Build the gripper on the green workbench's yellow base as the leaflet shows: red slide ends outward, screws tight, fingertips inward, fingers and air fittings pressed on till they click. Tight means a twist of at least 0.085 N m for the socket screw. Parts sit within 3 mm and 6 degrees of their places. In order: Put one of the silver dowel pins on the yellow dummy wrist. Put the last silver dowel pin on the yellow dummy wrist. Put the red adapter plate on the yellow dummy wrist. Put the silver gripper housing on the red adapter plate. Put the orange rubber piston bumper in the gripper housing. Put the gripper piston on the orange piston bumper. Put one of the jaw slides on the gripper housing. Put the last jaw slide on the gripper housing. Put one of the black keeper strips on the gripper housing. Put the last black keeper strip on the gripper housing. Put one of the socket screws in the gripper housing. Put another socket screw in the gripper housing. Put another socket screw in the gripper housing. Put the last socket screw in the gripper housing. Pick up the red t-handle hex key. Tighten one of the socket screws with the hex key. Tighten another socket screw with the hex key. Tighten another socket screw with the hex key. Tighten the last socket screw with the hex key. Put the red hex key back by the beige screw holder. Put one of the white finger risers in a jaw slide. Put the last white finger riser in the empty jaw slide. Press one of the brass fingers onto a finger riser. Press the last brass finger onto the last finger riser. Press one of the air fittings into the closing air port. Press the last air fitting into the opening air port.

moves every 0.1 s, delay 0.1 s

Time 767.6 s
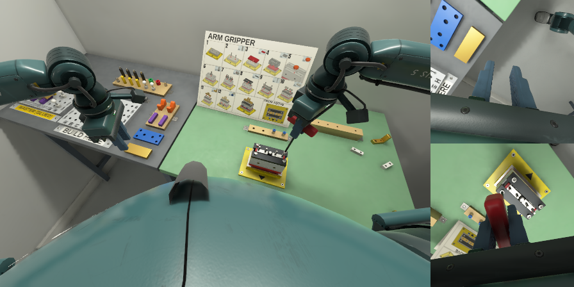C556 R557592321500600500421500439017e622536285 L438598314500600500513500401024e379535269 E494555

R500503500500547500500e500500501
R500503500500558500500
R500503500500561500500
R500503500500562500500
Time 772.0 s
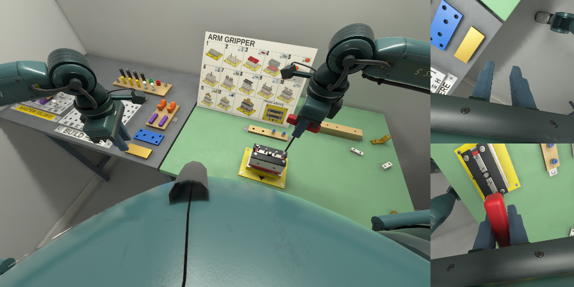C556 R556591321499600501550499587017e622537285 L438599314500600500513500401024e379536269 E494555

R500499500500439500500
R500500499500439500500
R500500500500439500500
R500500500500439500500
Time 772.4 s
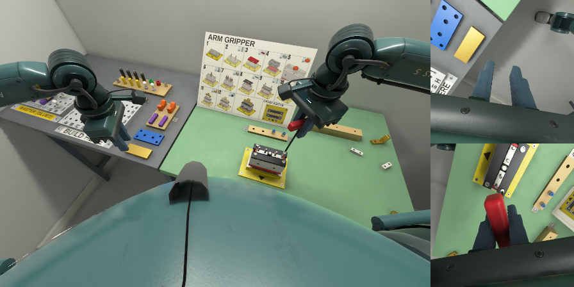C556 R556591321499600500455499589017e622537285 L438599314500600500513500401024e379536269 E494555

R500499500499439500500
R500499500499439500500
R500500500500439500500
R500500499500440500500
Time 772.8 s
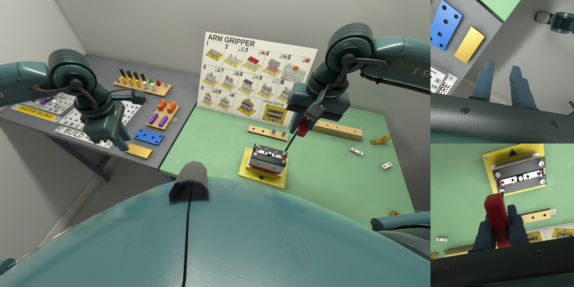C556 R557591321500600499402500522017e622538285 L438599314500600500513500401024e379536269 E494555

R501500499500439500500
R500500500500443500500
R500500500500463500500
hold
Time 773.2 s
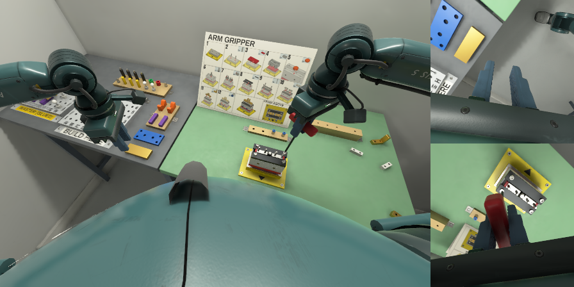C556 R557591321500600500414500449017e622538285 L438599314500600500513500401024e379536269 E494555

R500500500500498500500
hold
hold
R501502500e501492500
R501504501
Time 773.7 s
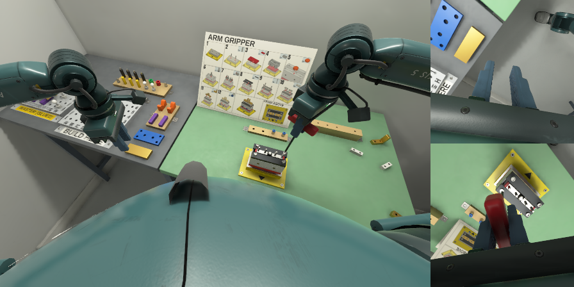C556 R557591321500600500421500439017e622538285 L438599314500600500513500401024e379536269 E494555

R500503501
R500504500
R500505500
R500507500500503500500
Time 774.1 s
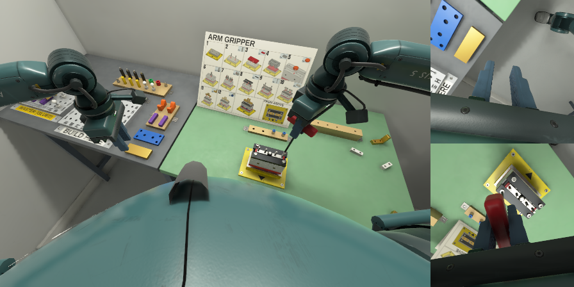C556 R557592321500600500421500439017e622537285 L438599314500600500513500401024e379536269 E494555

R500505500500524500500
R500503500500547500500
R500503500500558500500
R500503500500561500500e501499499 Le500500501
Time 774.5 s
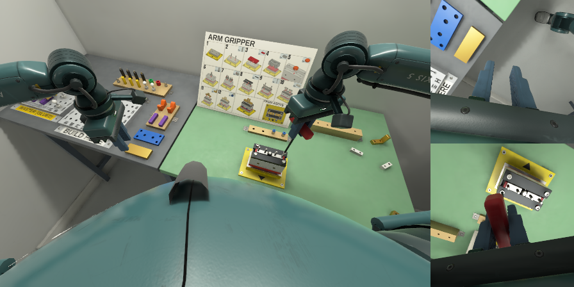C556 R557593321500600500402500478017e622537285 L438599314500600500513500401024e379536269 E494555

R500503500500562500500
R500503500500562500500
R500503500500562500500
R500503500500562500500
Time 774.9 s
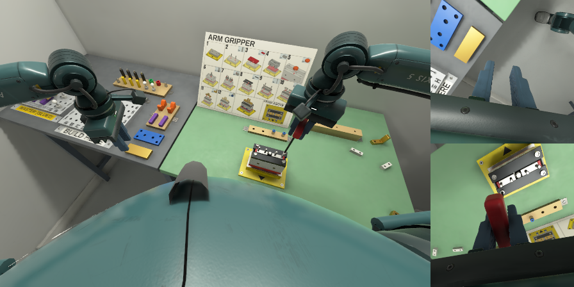C556 R557594321500600500421500562017e622538285 L438599314500600500513500401024e379536269 E494555

R500503500500562500500e501499499 Le500500501
R500503500500561500500
R500503500500561500500
R500503500500562500500
